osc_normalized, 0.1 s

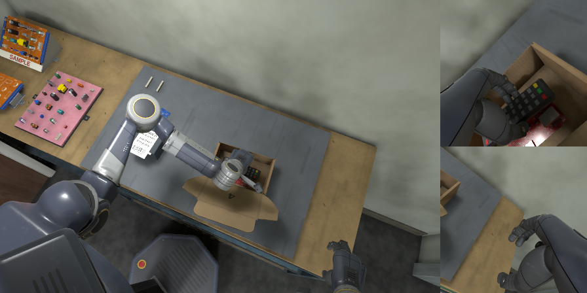R 483 -289 1133, 12 6 -99, 90 42 14, 52, tips 15 13 125, 24 80 125, 7 80 125, -10 41 66, -22 39 60. L 542 92 935, -1 0 -100, -95 -31 1, 37, tips 17 -19 124, 23 -73 125, 6 -71 125, -10 -43 56, -22 -42 51. Base. Camera 260 -92 1949, 25 28 -93, 75 -66 0

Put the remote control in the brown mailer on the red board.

[0.000, 0.000, 0.000, 0.000, 0.000, 0.000, -0.08, 0.000, 0.000, 0.000, 0.000, 0.000, 0.000, 0.000, 0.000, 0.000, 0.000, 0.000, 0.000, 0.000, 0.000, 0.000, -0.002, -0.001, -0.056, 0.000, 0.000, 0.000, 0.52, 0.000, 0.000, 0.000, 0.000, 0.000, 0.000, 0.000, 0.000, 0.000, 0.000, 0.000, 0.000, 0.000, 0.000, 0.000, 0.000, 0.000, 0.000]
